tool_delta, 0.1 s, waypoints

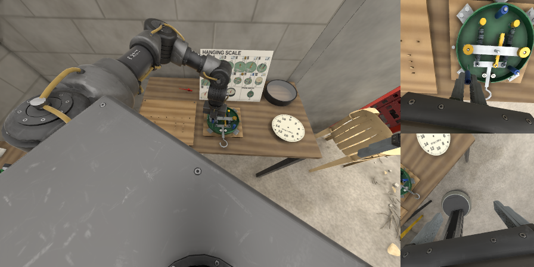R 458 317 74, 0 100 0, 83 0 -56, 110. L 71 629 407, -1 100 0, 97 1 -23, 13. Base. Head 34 63. Camera 724, 0 89 45, 100 0 0

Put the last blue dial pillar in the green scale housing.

R500499499 L501502506500500500487 B500500500 E500500
